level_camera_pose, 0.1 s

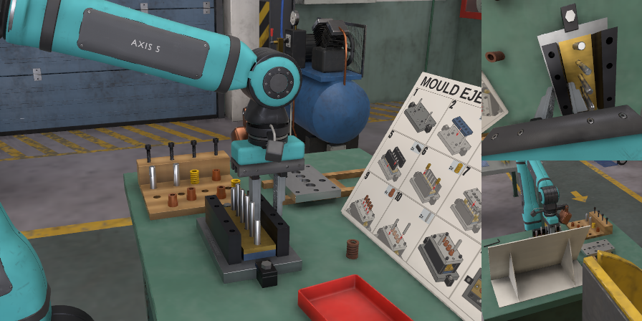R 41 369 784, 0 100 0, -96 0 -29, 28. Camera 431, 0 34 94, 100 1 0
R510592446500600500404500471028

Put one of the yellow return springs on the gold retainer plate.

R510589446
